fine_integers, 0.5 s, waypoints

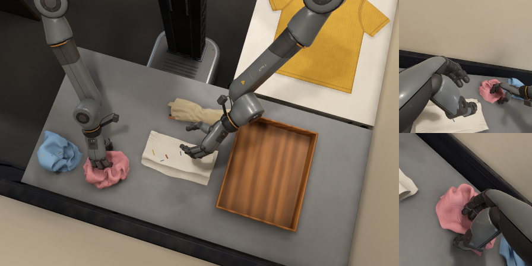R 687 -33 21, 5 11 -99, 96 26 8, 50, tips 17 13 124, 27 80 125, 6 80 125, -16 80 121. L 564 258 228, 9 -81 -58, -99 -10 0, 45, tips 17 -16 123, 26 -77 124, 6 -77 124, -15 -78 121. Base. Camera 721 349 1165, -19 -6 -98, -30 95 0
68658,-3332,2083,-18911,-24724,-1874,4995,1694,1346,12369,2656,7997,12482,560,7987,12497,-1555,8018,12143,56444,25774,22775,17424,-15729,9079,4464,1693,-1617,12315,2630,-7714,12445,560,-7747,12399,-1537,-7808,12129,0,0,0

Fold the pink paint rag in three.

68648,-3321,1925,-18926,-24726,-1877,3912,1693,1847,12369,2656,7496,12482,560,7387,12497,-1551,7424,12145,56449,25763,22760,17421,-15727,9079,4470,1700,-1602,12315,2664,-7716,12444,560,-7752,12395,-1565,-7810,12126,24,0,-1
